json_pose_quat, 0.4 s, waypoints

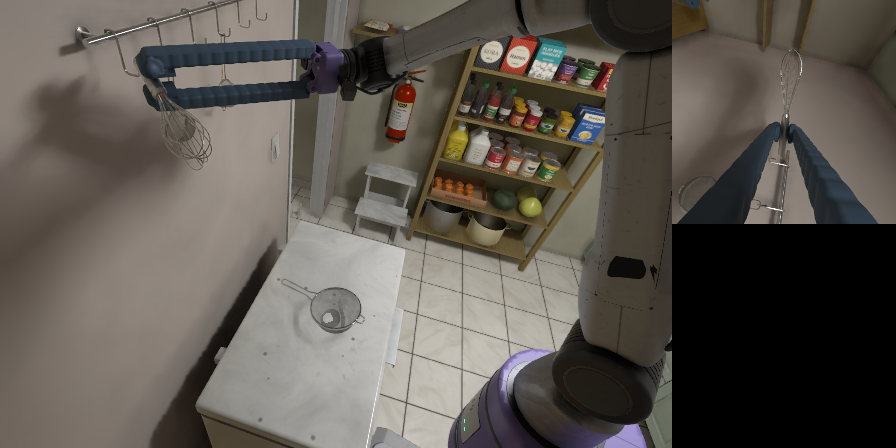R 838 152 896, 52 85 1, -10 5 99, 19. Camera 376 520 1112, 28 -70 -66, -88 -46 12
{"arm": {"position": [0.838, 0.152, 0.896], "rotation": [0.229, 0.154, 0.687, 0.672], "gripper": 0.019}}

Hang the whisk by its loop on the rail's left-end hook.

{"arm": {"position": [0.847, 0.149, 0.887], "rotation": [0.235, 0.151, 0.687, 0.671], "gripper": 0.000}}
